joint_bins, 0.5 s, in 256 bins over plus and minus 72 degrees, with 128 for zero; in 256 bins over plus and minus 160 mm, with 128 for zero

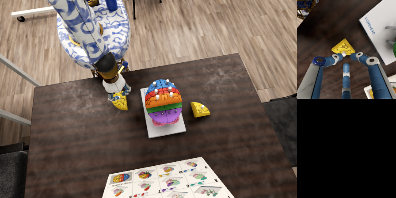R joints -5 28 9 138 -17 14 14, 356 74 859, 1 0 -100, 96 28 1, 23, tips 0 -19 146, 17 10 147, -17 9 146. Torso joints 573. Base. Camera 709 138 1566, -38 8 -92, 27 96 -3

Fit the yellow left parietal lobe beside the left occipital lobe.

132 130 129 129 126 125 123 43 128 128 128 128 128 128 128 128 128 128 128 128 128
